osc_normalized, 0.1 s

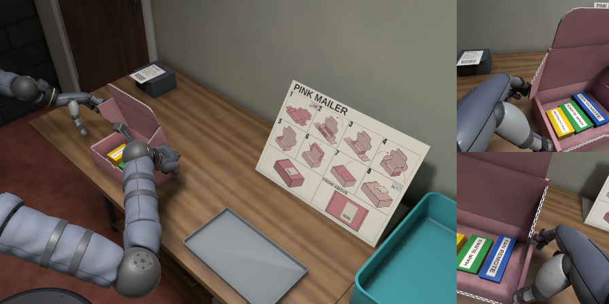R 532 -132 863, -2 40 -92, 100 -2 -3, 83, tips 16 -4 125, 25 95 126, 6 93 125, -10 40 65, -21 39 58. L 508 129 900, 13 -64 -76, -99 -6 -12, 88, tips 15 4 124, 20 -98 126, 4 -98 125, -12 -99 122, -27 -95 107. Base. Camera 41 -922 1750, 52 53 -67, 71 -71 0

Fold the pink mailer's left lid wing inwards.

[0.000, 0.000, 0.000, 0.000, 0.000, 0.000, -0.38, -0.002, -0.008, 0.000, 0.000, 0.000, 0.000, 0.000, 0.007, 0.000, 0.000, 0.000, -0.007, 0.000, 0.000, 0.000, -0.012, -0.050, -0.008, 0.002, -0.022, 0.063, -0.78, 0.000, 0.000, 0.000, 0.000, 0.000, 0.000, 0.000, 0.000, 0.000, 0.000, 0.000, 0.000, 0.000, 0.000, 0.000, 0.000, 0.000, 0.000]
